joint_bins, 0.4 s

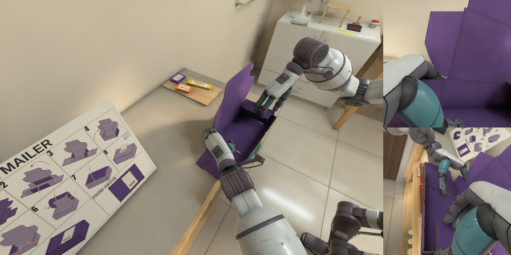R joints 64 33 -31 119 61 -88 -9, 637 -76 902, -1 -2 -100, 49 87 -2, 51, tips 21 23 153, 29 95 154, 6 93 154. L joints 48 44 -34 105 70 -21 25, 745 111 827, 19 -79 -58, -93 3 -35, 55, tips 29 -22 153, 29 -100 155, 6 -96 154. Torso joints 414. Base. Camera 581 588 1416, 38 -56 -74, -82 -58 2

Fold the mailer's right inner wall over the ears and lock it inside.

119 125 127 147 84 123 186 107 128 128 128 128 127 128 128 128 129 128 128 128 128 128 128 128 126 128 128 128 128 128 128 128 128 128 128 128 128 128
